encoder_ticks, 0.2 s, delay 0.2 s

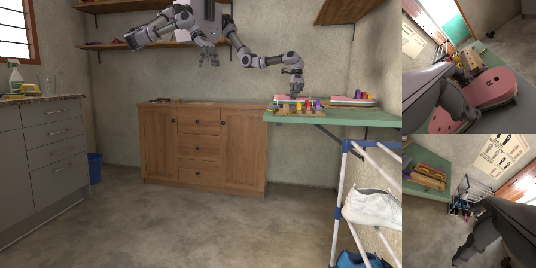R joints 0 59 127 -135 77 -148, 412 -310 1102, 0 0 -100, 100 0 0, 96, tips 15 -12 123, 26 105 124, 5 106 125, -16 106 122, -40 102 103. L joints 35 0 61 34 -78 -58, 615 176 924, -3 -4 -100, -54 84 -2, 59, tips 14 -8 124, 24 -80 126, 5 -84 125, -12 -43 56, -28 -40 51. Torso joints 588. Base. Camera 1391 -1272 1049, -72 66 -22, 68 73 0
2047,2722,3497,510,2920,369,96,15,-12,123,26,105,124,5,106,125,-16,106,122,-40,102,103,2447,2054,2747,2433,1163,1387,59,14,-8,124,24,-80,126,5,-84,125,-12,-43,56,-28,-40,51,588,0,0,2048

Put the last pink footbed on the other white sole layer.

2047,2722,3497,510,2920,369,96,15,-12,123,26,105,124,5,106,125,-16,106,122,-40,102,103,2447,2054,2746,2433,1163,1387,78,15,0,124,25,-93,126,5,-93,125,-12,-40,64,-28,-39,57,588,0,0,2048
